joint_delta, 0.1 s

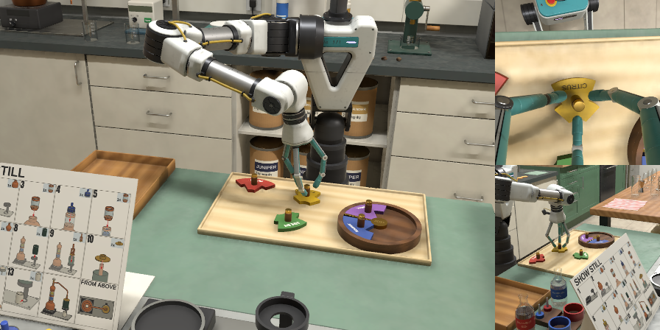R joints 109 50 -113 119 -82 65 -162, 415 -94 803, -6 20 -98, 69 71 11, 36, tips 0 -24 199, 21 12 199, -22 12 200. Torso joints 248. Camera 1766 -174 1516, -90 -5 -43, -6 100 1

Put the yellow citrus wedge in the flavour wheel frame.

R500500500500500500501494t500504500i496498500m505497499
